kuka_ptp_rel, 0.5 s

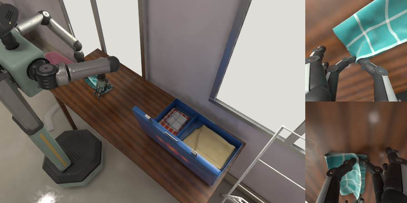R joints 80 24 -124 95 -48 -10 -21, 450 -106 32, -1 10 -100, -100 0 1, 0, tips 0 -8 146, 23 78 145, 0 8 148, -23 77 145. L joints 83 21 -128 94 -48 -9 -143, 457 113 32, 0 -4 -100, -57 -82 3, 0, tips 0 10 144, 23 -80 144, 0 -7 145, -23 -80 144. Torso joints 853. Base. Camera -194 -1165 1452, 46 39 -80, 64 -76 0

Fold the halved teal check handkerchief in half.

R: PTP_REL {A1 -1.22, A2 -0.05, A3 -0.47, A4 0.82, A5 0.53, A6 -2.15, A7 0.48}
L: PTP_REL {A1 -1.14, A2 0.06, A3 -0.46, A4 0.70, A5 0.73, A6 -1.58, A7 0.33}
L: GRIP(0.6)
